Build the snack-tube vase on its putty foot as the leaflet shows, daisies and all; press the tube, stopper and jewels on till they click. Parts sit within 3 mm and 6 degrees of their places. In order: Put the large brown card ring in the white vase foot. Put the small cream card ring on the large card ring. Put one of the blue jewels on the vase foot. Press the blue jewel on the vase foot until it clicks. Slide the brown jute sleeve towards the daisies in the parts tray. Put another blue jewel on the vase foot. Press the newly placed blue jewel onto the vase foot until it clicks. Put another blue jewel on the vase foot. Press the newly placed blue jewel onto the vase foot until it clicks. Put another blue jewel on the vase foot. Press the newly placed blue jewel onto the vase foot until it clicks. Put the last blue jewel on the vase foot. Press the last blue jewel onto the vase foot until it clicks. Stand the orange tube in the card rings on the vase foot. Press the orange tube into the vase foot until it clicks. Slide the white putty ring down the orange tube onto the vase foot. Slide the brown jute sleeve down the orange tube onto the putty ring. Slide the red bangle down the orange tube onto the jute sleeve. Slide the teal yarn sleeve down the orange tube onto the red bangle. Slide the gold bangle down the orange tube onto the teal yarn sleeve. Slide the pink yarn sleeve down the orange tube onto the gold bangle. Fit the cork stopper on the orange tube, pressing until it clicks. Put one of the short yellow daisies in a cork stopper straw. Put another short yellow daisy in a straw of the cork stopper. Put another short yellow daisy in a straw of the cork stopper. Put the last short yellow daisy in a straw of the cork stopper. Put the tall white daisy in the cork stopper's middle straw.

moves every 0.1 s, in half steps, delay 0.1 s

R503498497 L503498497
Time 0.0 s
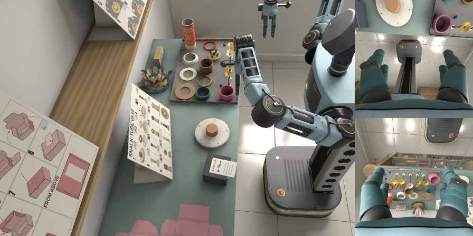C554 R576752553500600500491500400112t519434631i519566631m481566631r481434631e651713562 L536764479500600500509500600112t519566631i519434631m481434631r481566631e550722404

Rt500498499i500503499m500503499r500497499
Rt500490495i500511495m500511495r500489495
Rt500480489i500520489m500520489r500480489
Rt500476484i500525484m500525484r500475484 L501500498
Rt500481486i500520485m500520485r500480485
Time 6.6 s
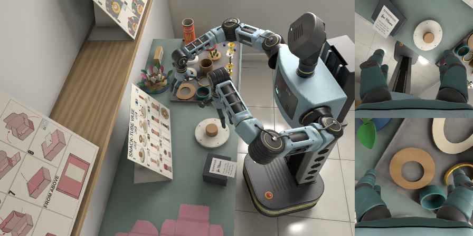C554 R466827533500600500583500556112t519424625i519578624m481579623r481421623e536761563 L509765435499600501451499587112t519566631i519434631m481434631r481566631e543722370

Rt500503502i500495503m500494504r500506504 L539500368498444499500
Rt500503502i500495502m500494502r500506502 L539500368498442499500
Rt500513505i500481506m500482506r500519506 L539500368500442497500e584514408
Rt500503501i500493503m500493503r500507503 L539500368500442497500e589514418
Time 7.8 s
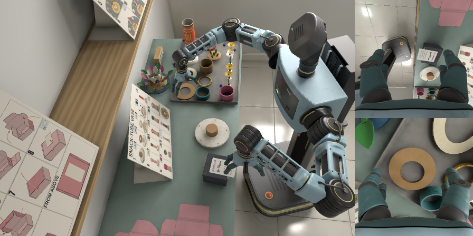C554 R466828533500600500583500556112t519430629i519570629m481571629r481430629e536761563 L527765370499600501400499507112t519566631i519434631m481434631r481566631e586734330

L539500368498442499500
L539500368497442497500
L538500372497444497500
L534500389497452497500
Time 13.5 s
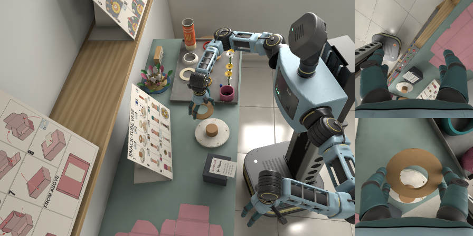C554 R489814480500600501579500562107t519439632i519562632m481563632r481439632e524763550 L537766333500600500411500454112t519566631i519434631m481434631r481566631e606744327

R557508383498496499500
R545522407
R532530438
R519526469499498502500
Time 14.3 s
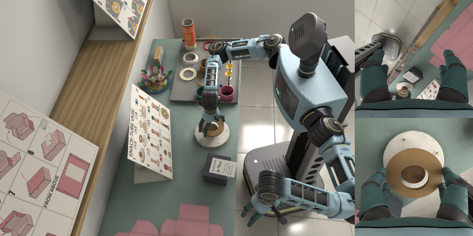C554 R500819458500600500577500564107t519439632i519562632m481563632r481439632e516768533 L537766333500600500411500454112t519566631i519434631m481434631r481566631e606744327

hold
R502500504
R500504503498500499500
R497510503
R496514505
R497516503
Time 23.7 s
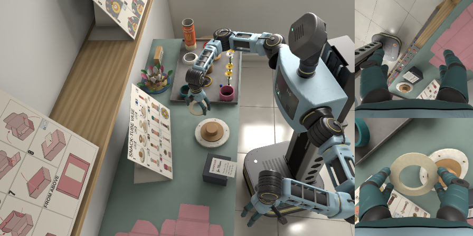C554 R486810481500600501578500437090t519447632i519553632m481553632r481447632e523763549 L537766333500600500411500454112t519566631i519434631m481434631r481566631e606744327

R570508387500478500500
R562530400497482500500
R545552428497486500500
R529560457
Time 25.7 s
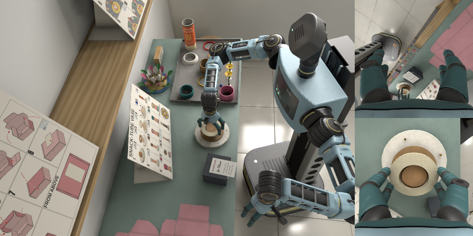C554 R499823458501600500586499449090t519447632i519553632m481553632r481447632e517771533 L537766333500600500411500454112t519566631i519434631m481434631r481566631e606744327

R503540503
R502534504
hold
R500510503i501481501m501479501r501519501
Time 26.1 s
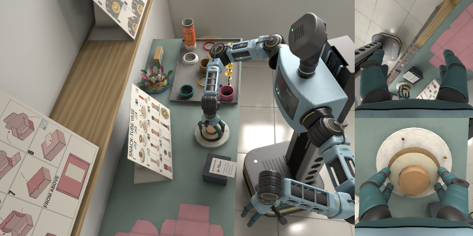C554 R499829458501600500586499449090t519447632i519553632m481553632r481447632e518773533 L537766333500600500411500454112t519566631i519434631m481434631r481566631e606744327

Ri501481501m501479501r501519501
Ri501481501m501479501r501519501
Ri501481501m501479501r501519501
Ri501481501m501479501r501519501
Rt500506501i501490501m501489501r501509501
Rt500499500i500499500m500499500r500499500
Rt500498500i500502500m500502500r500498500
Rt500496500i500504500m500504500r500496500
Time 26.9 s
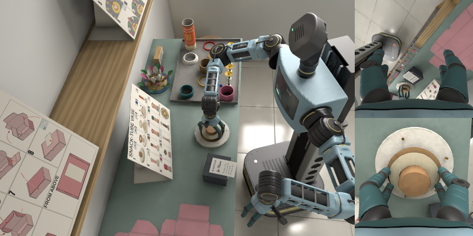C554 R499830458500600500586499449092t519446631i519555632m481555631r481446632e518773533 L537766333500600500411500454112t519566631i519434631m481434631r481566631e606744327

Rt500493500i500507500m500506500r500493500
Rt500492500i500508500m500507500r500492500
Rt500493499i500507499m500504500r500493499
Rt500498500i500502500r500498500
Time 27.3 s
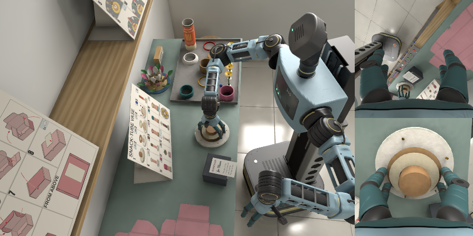C554 R499830458500600500586499449108t519438631i519562632m481561631r481438632e518773533 L537766333500600500411500454112t519566631i519434631m481434631r481566631e606744327

Ri500499500r500501500
Rt500501500
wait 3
R502472501
R502446504
R500434513500504500500
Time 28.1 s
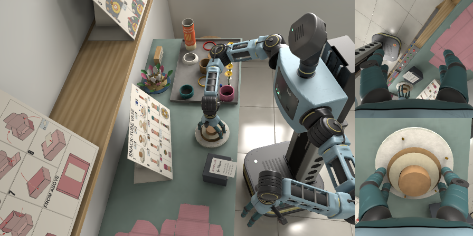C554 R499829458500600499586499449108t519438631i519562631m481562631r481438632e518773533 L537766333500600500411500454112t519566631i519434631m481434631r481566631e606744327

R498440527500512500500t500506500i500495500m500494500r500504500
R492452559500528500500t500512500i500489500m500488500r500510500
R485462592500544500500t500512500i500489500r500510500
R480472619501558498500t500511499i500490499m500489499r500510499
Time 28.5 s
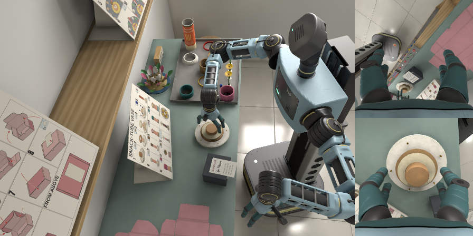C554 R498819462500600499583500444098t519443631i519558632m481557632r481442632e518769537 L537766333500600500411500454112t519566631i519434631m481434631r481566631e606744327

R479478632501564498500t500512500i500490499m500489499r500509499
R483482638501568498500t500512500i500489500m500489500r500510499
R491484640501570498500t500513500i500488500m500488500r500511500
R503484642501572498500t500512500i500488500m500487500r500512500
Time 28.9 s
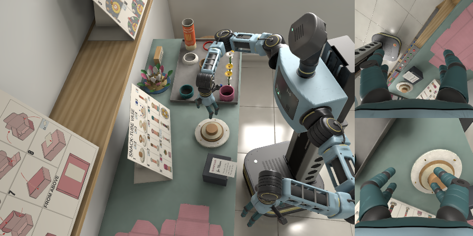C554 R495814482500600499558499419071t519458631i519545631m481544631r481454631e526765553 L537766333500600500411500454112t519566631i519434631m481434631r481566631e606744327

R514484641501572498500t500512500i500488500m500488500r500512500
R529484638501572498500t500512500i500488500m500488500r500512500
R540484634501572498500t500511500i500488500m500488500r500512500
R553486629501570498500t500505500i500488500m500489500r500512500
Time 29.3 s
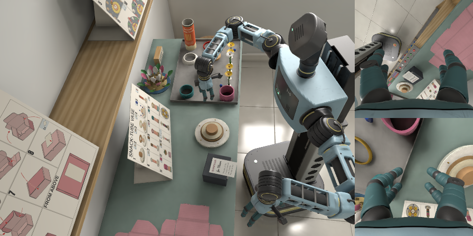C554 R496812506500600499520499402043t519473631i519532631m481531631r481467631e541759568 L537766333500600500411500454112t519566631i519434631m481434631r481566631e606744327

R562488624501568498500t500504500i500494500m500495500r500505500
R568498621501568498500i500495500m500496500r500506500
R566508614501564498500t500503499i500496499m500496499r500504499e622430523
R552524589500550500500t500507498i500489497m500489497r500511497
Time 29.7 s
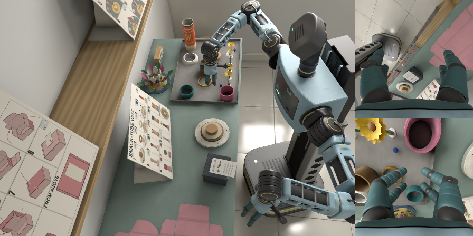C554 R507810529500600500476500403025t519480631i519521631m481521631r481477631e567743579 L537765333500600500411500454112t519566631i519434631m481434631r481566631e606744327

R535534561500534500500t500499500i500499500m500499500r500502500
R520530532t500498501
hold
Rm500503501
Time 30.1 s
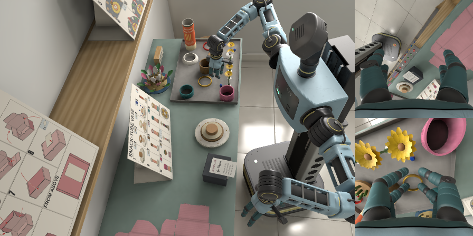C554 R512815539500600499458499409020t519481631i519517630m481517630r481482630e574739579 L538765333500600500411500454112t519566631i519434631m481434631r481566631e606744327

hold
hold
hold
hold
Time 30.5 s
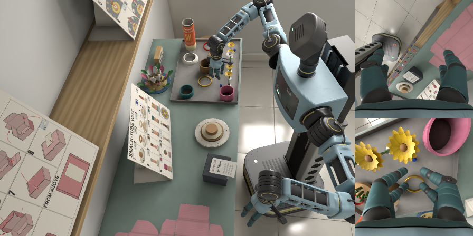C554 R513815540500600500457500410023t519480631i519519631m481520631r481480631e575739579 L537765333500600500411500454112t519566631i519434631m481434631r481566631e606744327

R501500498
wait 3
R503520500
R503544500
R503562500
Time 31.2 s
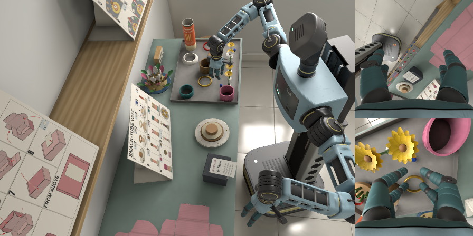C554 R513816539500600500457500410023t519480631i519519631m481520631r481480631e574739579 L537765333500600500411500454112t519566631i519434631m481434631r481566631e606744327

R504570498500502500500
R503570500
R504566498
R503554500
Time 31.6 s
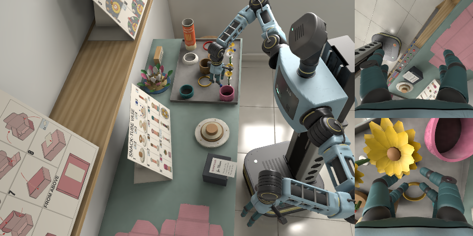C554 R513827539501600500457500410023t519480631i519520631m481520631r481480631e570742579 L537765333500600500411500454112t519566631i519434631m481434631r481566631e606744327

R503540500
hold
hold
R502502501
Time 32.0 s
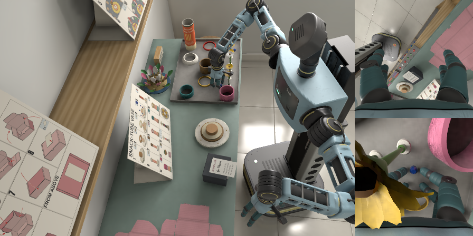C554 R513835539500600500457500410023t519480631i519519631m481520631r481480631e567744579 L537765333500600500411500454112t519566631i519434631m481434631r481566631e606744327

Rt500505500i500495500m500495500r500505500
hold
Rt500505500i500495500m500495500r500505500
Rt500506500i500495500m500495500r500505500
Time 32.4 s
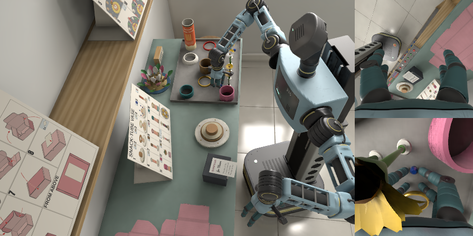C554 R513835539500600500457500410017t519483631i519516631m481516631r481484631e567744579 L538765333500600500411500454112t519566631i519434631m481434631r481566631e606744327

Ri500495500m500495500r500505500
Rt500504500i500499500m500495500r500505500
Rt500501499m500495500r500505500
Rm500495500r500505500
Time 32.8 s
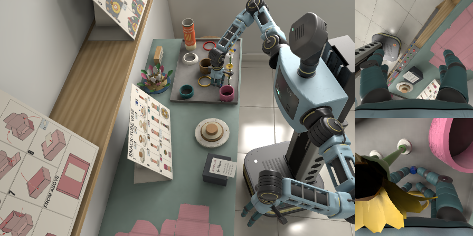C554 R513835539501600500457500410013t519485632i519514632m481511631r481489631e567744579 L538766333500600500411500454112t519566631i519434631m481434631r481566631e606744327

Rm500495500r500505500
Ri500498499m500499499r500501499
Rt500505499i500493498m500496498r500504498
hold
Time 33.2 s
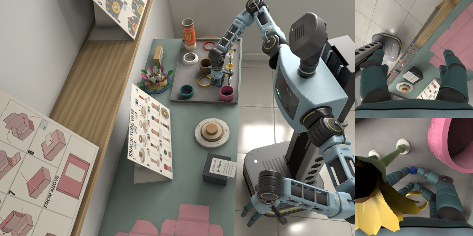C554 R513835539500600500457500410014t519484631i519514631m481508631r481493631e567744579 L537766333500600500411500454112t519566631i519434631m481434631r481566631e606744327

Rm500495498r500504498
Rm500496498
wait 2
R497476497
R494450495500498500500
R485430484502488501500
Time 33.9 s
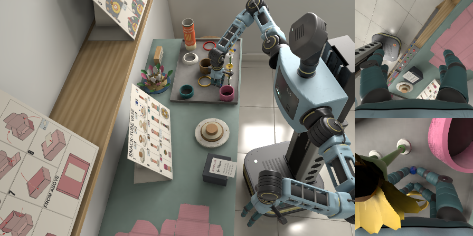C554 R513835539500600500457500410012t519485631i519513631m481507630r481494630e568744579 L537766333500600500411500454112t519566631i519434631m481434631r481566631e606744327

R479430469502472501500
R470444448500448500500
R462458431500428500500
R457472421500416500500
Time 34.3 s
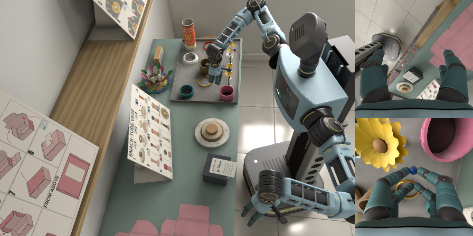C554 R509824534500600500469500405012t519485631i519513631m481507630r481494630e567744579 L538765333500600500411500454112t519566631i519434631m481434631r481566631e606744327

R455482417500410500500
R458488417500410500500
R461492417500410500500e418544464
R464492416500410500500e422540459
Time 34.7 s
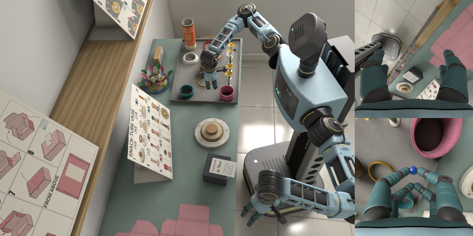C554 R502820521500600500519500402012t519485631i519514631m481507630r481494630e554752575 L537765333500600500411500454112t519566631i519434631m481434631r481566631e606744327

R468494417500408500500
R477494420499408502500
R484494420499408502500
R492494423499410502500
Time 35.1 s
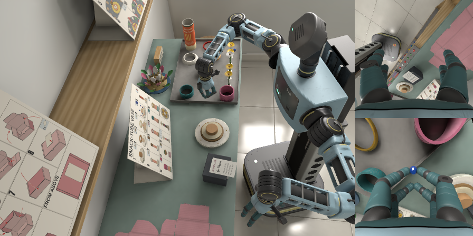C554 R496819507501600500567500425012t519485631i519514631m481507630r481494630e541759568 L537766333500600500411500454112t519566631i519434631m481434631r481566631e606744327

R500496423500410503500
R510496427502410501500
R517496428500410500500
R527496428500410500500
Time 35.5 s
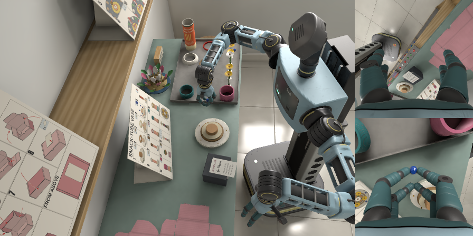C554 R495818494500600501595500469012t519485631i519514631m481507630r481494630e533763560 L537766333500600500411500454112t519566631i519434631m481434631r481566631e606744327

R534496429497410500500
R546494431499408502500e467502461
R551494433500408500500e469502463
R559496434500410500500
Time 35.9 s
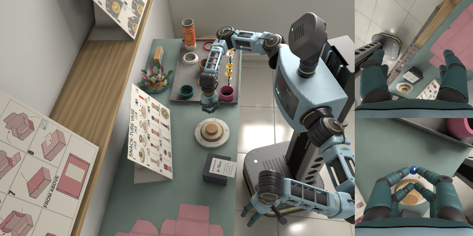C554 R500818482500600500598500522012t519485631i519514631m481507630r481494630e527765553 L537766333500600500411500454112t519566631i519434631m481434631r481566631e606744327

R563496435500410500500
R567500436498410499500
R567502436498410499500
R569508438498410499500
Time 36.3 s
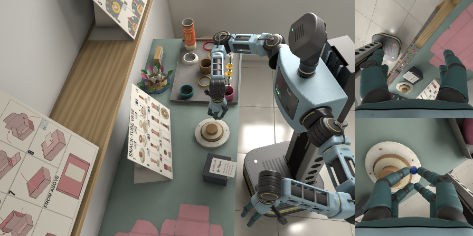C554 R510817470500600501573500568012t519485631i519514631m481507630r481494630e522766546 L537766333500600500411500454112t519566631i519434631m481434631r481566631e606744327

R565516440500414500500
R556528450500428500500
R541536464500448500500
R524530481498470499500
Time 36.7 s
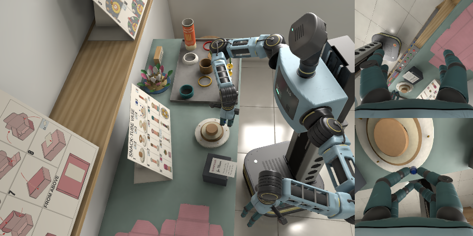C554 R521820460500600501532499595012t519485631i519514631m481507630r481494630e517769536 L537766333500600500411500454112t519566631i519434631m481434631r481566631e606744327

hold
R506506500
hold
hold
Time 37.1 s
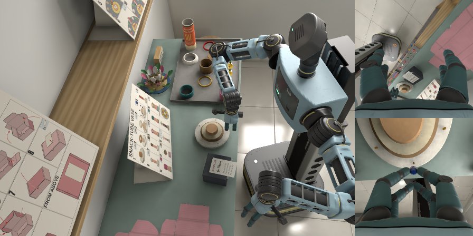C554 R524824457500600501519499598012t519485631i519514631m481507630r481494630e517771533 L537766333500600500411500454112t519566631i519434631m481434631r481566631e606744327

hold
R497508503
R495518503
R493524505
R493526505
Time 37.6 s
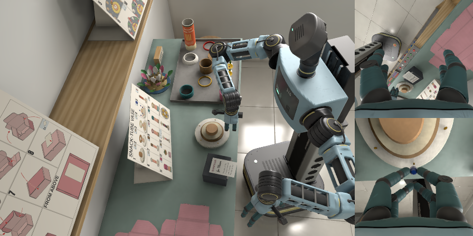C554 R523825457500600500519500598012t519485631i519514631m481507630r481494630e517771534 L537766333500600500411500454112t519566631i519434631m481434631r481566631e606744327

R497522503
R500518503
R500516503
R500514503
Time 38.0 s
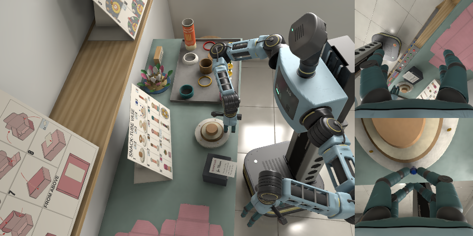C554 R522829458500600500519500598012t519485631i519514631m481507630r481494630e518773534 L537766333500600500411500454112t519566631i519434631m481434631r481566631e606744327

R502510501
hold
hold
hold
